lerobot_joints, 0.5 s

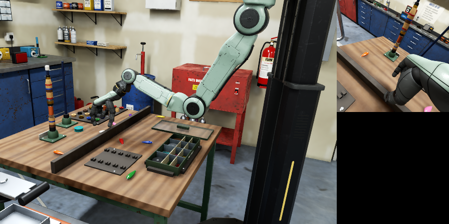R joints 25 21 90 18 -78 -9, 675 -168 85, 2 21 -98, 98 -18 -2, 35, tips 19 19 148, 19 93 150, 8 53 90, -13 48 80. Torso joints 632. Base. Camera 408 1052 562, -4 -95 -32, -100 2 5
{"j1.pos": 24.5, "j2.pos": 20.7, "j3.pos": 90.4, "j4.pos": 18.2, "j5.pos": -77.9, "j6.pos": -8.6, "grip.pos": 30, "thumb_x.pos": 19.2, "thumb_y.pos": 19.0, "thumb_z.pos": 148.4, "index_x.pos": 19.5, "index_y.pos": 93.4, "index_z.pos": 150.0, "middle_x.pos": 8.3, "middle_y.pos": 52.7, "middle_z.pos": 89.7, "ring_x.pos": -13.5, "ring_y.pos": 48.4, "ring_z.pos": 79.7, "t1.pos": 632.2, "forward.pos": 0.0, "left.pos": 0.0, "turn_left.pos": 0.0}

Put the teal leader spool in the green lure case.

{"j1.pos": 23.7, "j2.pos": 34.3, "j3.pos": 66.8, "j4.pos": 3.6, "j5.pos": -61.5, "j6.pos": 19.9, "grip.pos": 32, "thumb_x.pos": 19.2, "thumb_y.pos": 18.0, "thumb_z.pos": 148.4, "index_x.pos": 19.5, "index_y.pos": 94.0, "index_z.pos": 150.0, "middle_x.pos": 8.3, "middle_y.pos": 52.8, "middle_z.pos": 89.9, "ring_x.pos": -13.4, "ring_y.pos": 48.3, "ring_z.pos": 79.8, "t1.pos": 632.1, "forward.pos": 0.0, "left.pos": 0.0, "turn_left.pos": 0.0}
